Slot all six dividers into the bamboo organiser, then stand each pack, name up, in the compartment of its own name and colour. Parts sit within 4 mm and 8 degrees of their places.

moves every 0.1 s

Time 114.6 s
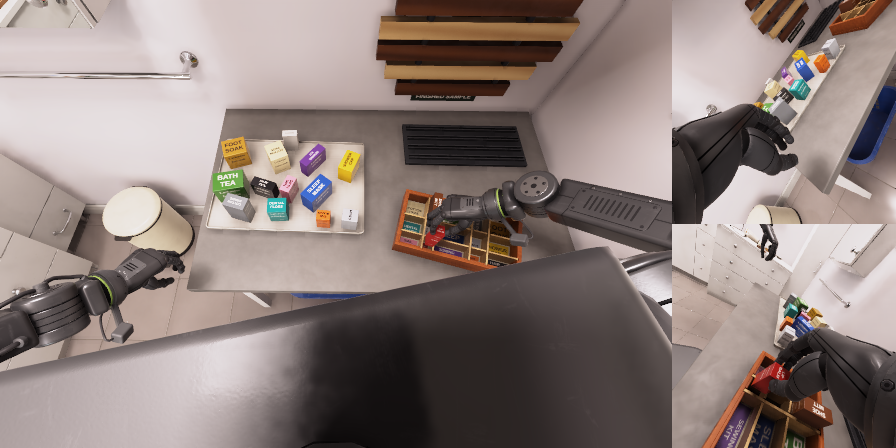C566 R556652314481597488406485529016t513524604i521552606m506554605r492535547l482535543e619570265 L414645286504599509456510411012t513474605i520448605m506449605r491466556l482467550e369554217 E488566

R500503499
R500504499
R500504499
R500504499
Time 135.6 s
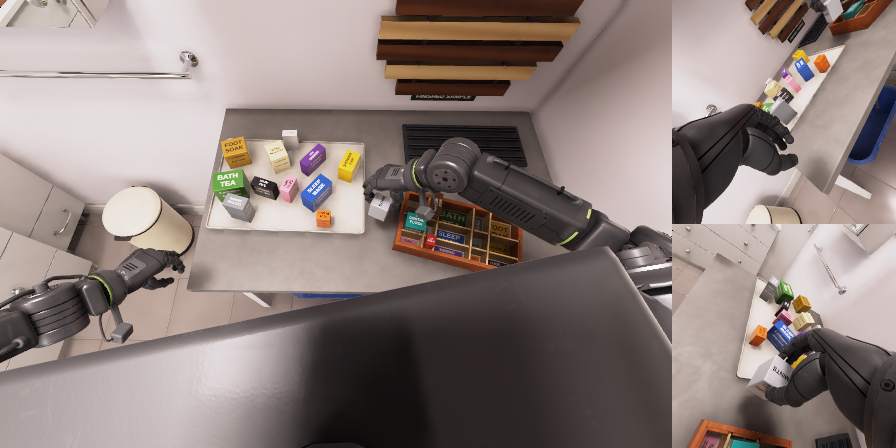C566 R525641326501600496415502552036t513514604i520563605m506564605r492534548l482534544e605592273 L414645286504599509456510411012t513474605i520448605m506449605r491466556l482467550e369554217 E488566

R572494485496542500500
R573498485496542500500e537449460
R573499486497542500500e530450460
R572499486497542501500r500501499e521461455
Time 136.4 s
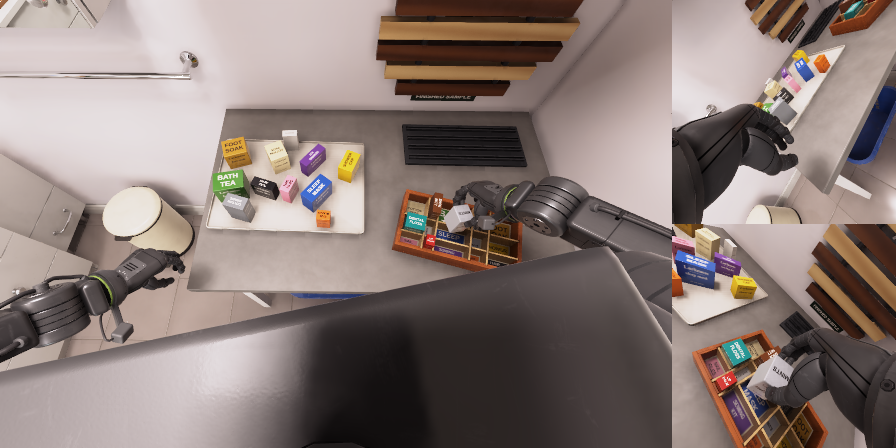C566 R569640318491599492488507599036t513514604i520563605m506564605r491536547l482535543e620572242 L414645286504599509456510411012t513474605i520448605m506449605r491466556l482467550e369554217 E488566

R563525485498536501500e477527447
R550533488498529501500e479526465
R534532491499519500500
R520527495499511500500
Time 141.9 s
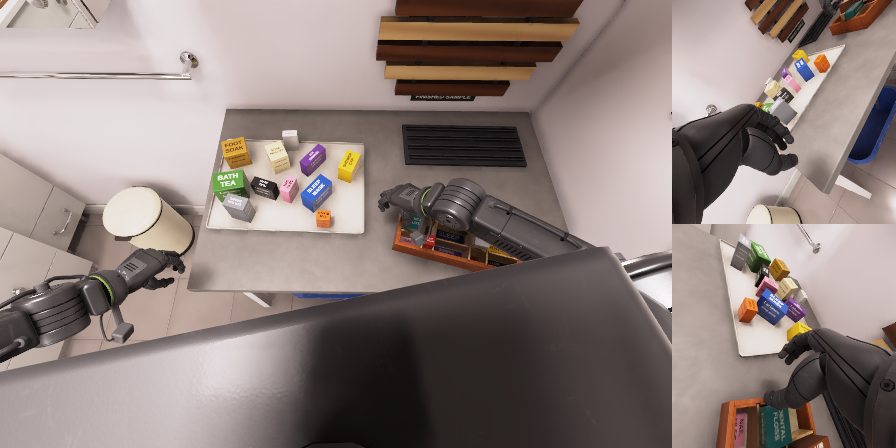C566 R528652324501600500430501571047t512509604i520569605m506569605r492534555l482533550e605596261 L414646286504599509456510411012t513474605i520448605m506449605r491466556l482467550e369554217 E488566

R415499514500455501500
R416500514500455501500
R419503513500457501500
R430511511500463501500
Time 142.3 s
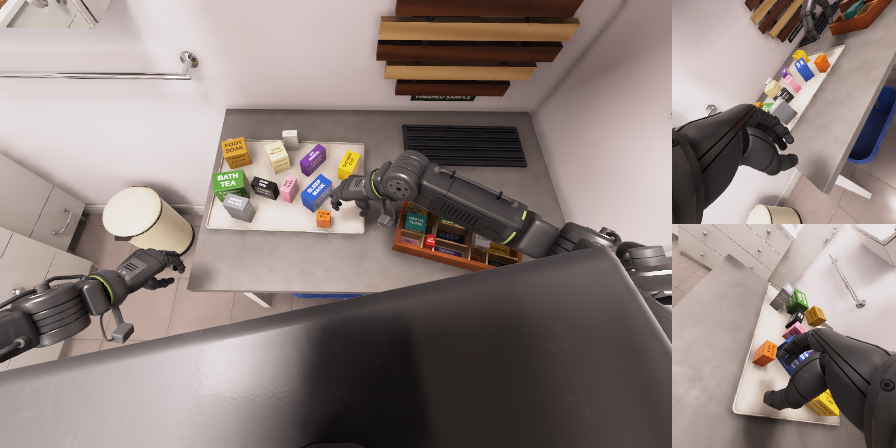C566 R502653328501600500405501532047t512509604i520569605m506569605r492534556l482533550e589603280 L414646286504599509456510411012t513474605i520448605m506449605r491466556l482467550e369554217 E488566

R443520509500470501500
R462523506501480501500
R478520503501488501500
R491513501
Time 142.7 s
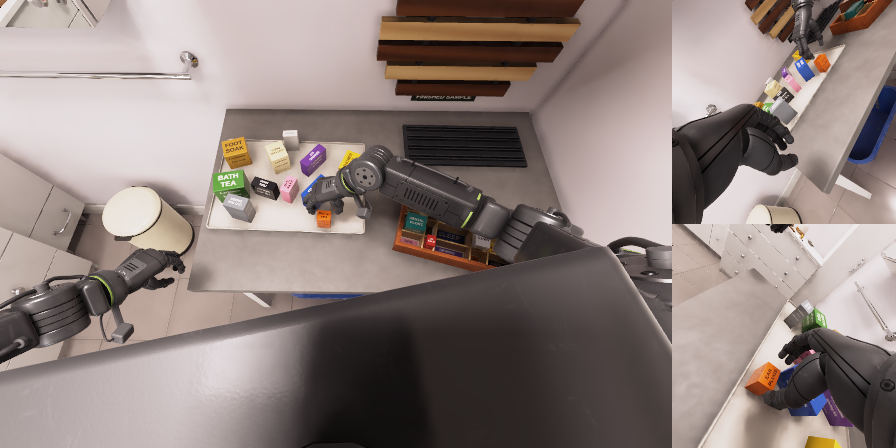C566 R490660330501600500401501510047t512509604i520569605m506569605r492534556l482533550e575605289 L414646286504599509456510411012t513474605i520448605m506449605r491466556l482467550e370554217 E488566

hold
hold
hold
hold
R500502500
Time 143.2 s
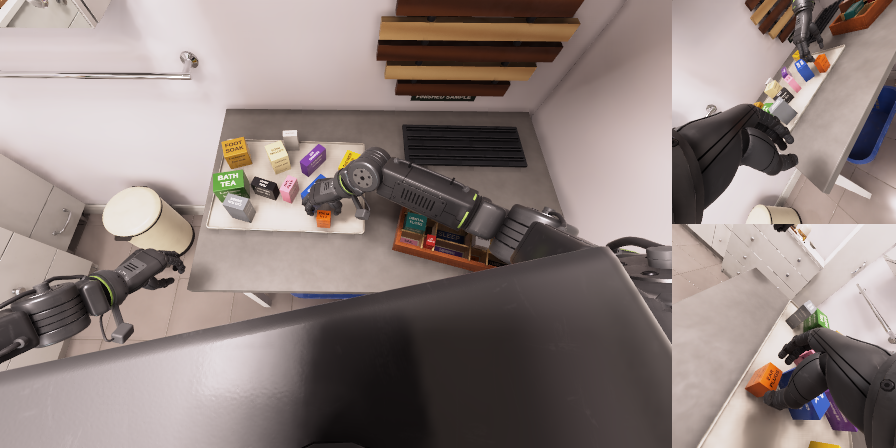C566 R490661330500600500400500509047t512509604i520569605m506569605r492534556l482533550e574606290 L414646286504599509456510411012t513474605i520448605m506449605r491466556l482467550e369554217 E488566

R499505500
R499510499
R500514499
R501514499
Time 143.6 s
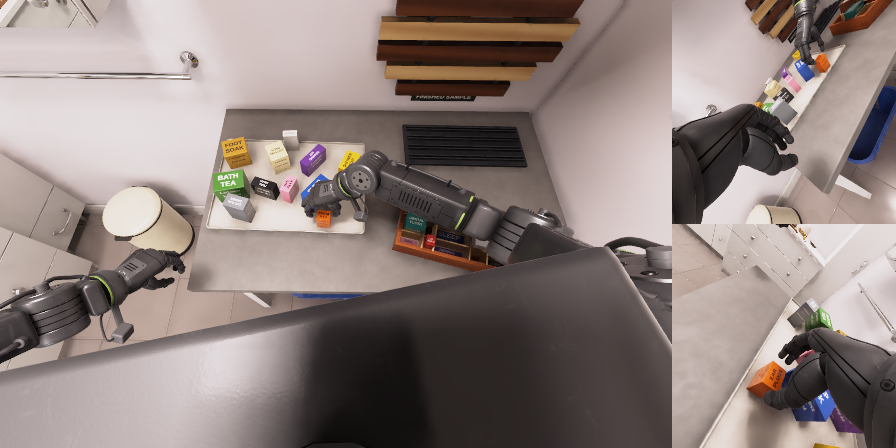C566 R489664330500600500400500509047t512509604i520569605m506569605r492534556l482533550e573606289 L414646286504599509456510411012t513474605i520448605m506449605r491466556l482467550e369554217 E488566

R501511499
R501506499
hold
R501501499
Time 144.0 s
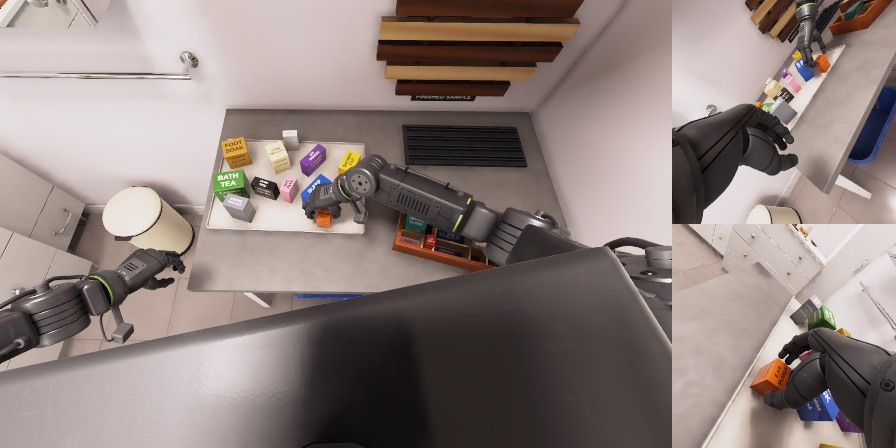C566 R489667330500600500400500509047t512509604i520569605m506569605r492534556l482533550e572607289 L414646286504599509456510411012t513474605i520448605m506449605r491466556l482467550e369554217 E488566

hold
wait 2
R501500499t500505500i500495500m500495500
hold
Rt500505500i500495500m500495500
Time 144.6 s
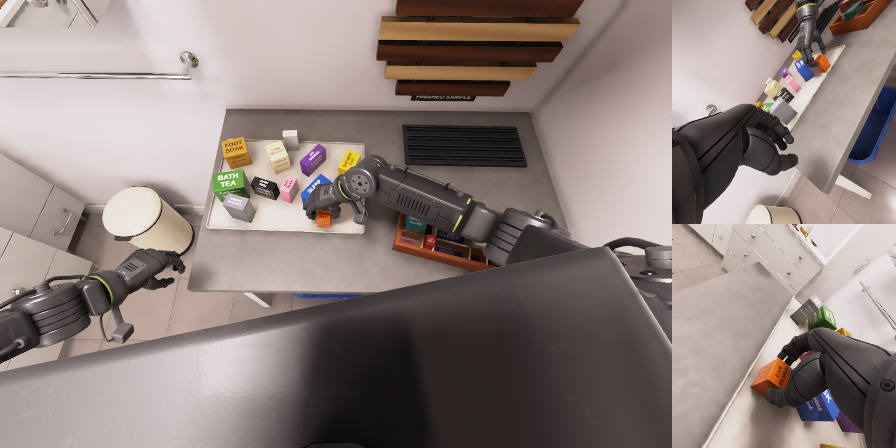C566 R489667330500600500400500509040t512512604i520566605m506565605r492534556l482533550e572607289 L414646286504599509456510411012t513474605i520448605m506449605r491466556l482467550e369554217 E488566

R501500499t500504500i500495500m500495500
Rt500504500i500495500m500495500
Rt500504500i500495500m500495500
Rt500499500i500494500m499500500
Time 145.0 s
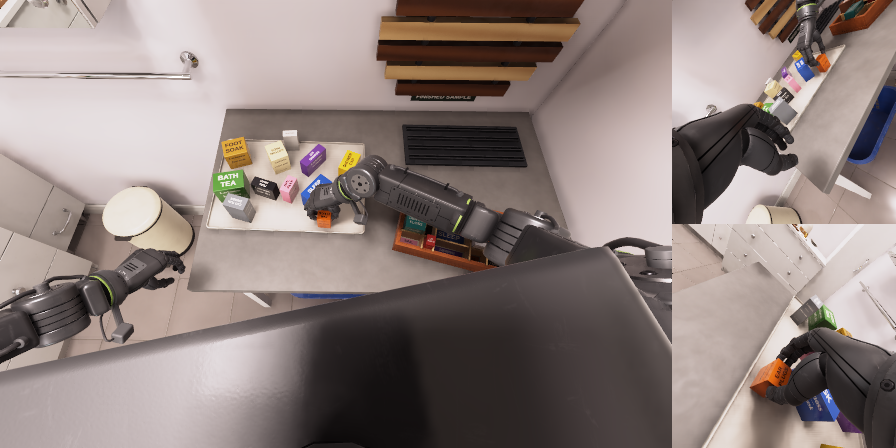C566 R489667330500600500400500509032t512515605i520560606m506560606r492534556l482533550e572607289 L414646286504599509456510411012t513474605i520448605m506449605r491466556l482467550e369554217 E488566

Rt500503499i499498499m499498499
Rt501509499i499497499m500496499r500500498l500500499
R501499500t501514498i499496499m500494499l500500498
R501492500m500495498r500500497
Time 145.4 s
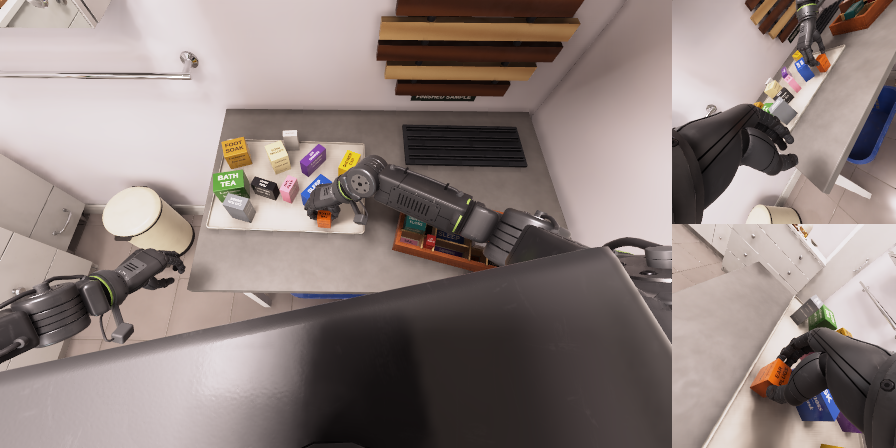C566 R489667330500600500400500509031t513516604i520560605m505560605r492534554l482533549e572607289 L414646286504599509456510411012t513474605i520448605m506449605r491466556l482467550e369554217 E488566

R501484499t501513498i499493499m500493498l501500498
R505469498r500500498l501500498
R512457497499500500500r500500498
R526449493498501500500t501513497r500500498l500500498
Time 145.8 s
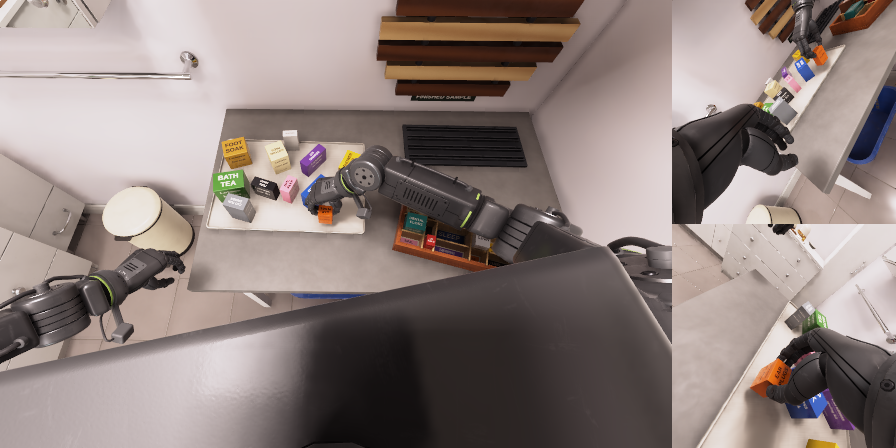C566 R490660330500600500400500509030t513517605i520559605m506559605r492534552l483533546e575605290 L414646286504599509456510411012t513474605i520448605m506449605r491466556l482467550e370554217 E488566

R541449489497502499500
R559459484497503499500r500500498l500500498
R572472481496504498500
R580485479496504498500
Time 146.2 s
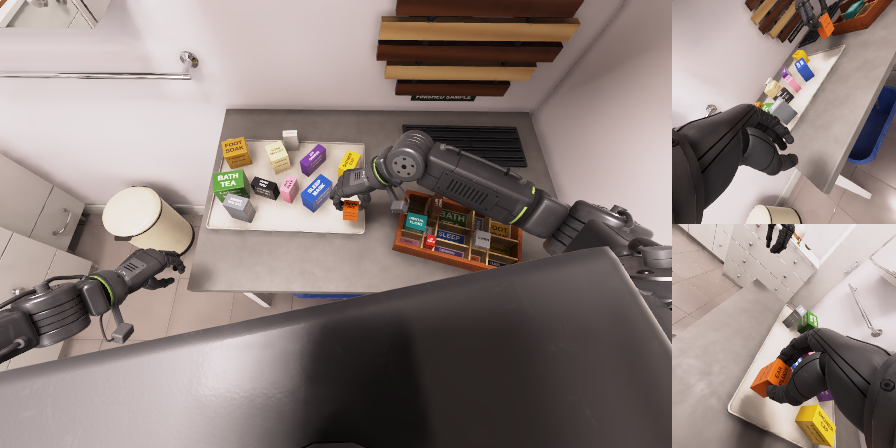C566 R505646326501600498401501512030t513517604i520559606m506559605r492533549l482533544e591598287 L414646286505599509456510411012t513474605i520448605m506449605r491466556l482467550e369554217 E488566

R583493478495505497500r500501498l500501499
R584497478495505497500
R584499477495505497500
R584500478495505497500
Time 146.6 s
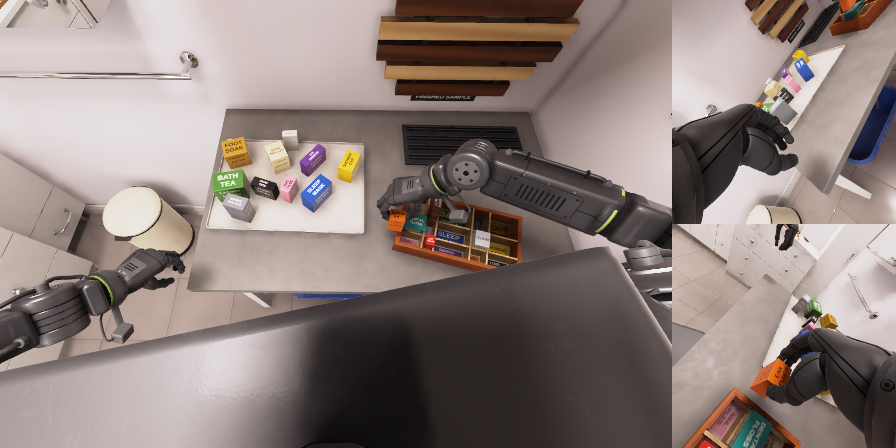C566 R534644318504600492402505518030t513517604i520559606m506559605r492534548l482534543e610582277 L414646286504599509456510411012t513474605i520448605m506449605r491466556l482467550e369554217 E488566

R583500478495505497500
R583500478495505497500i500494499r500501499l500501499
R583500478496505498500
R581501479496505498500
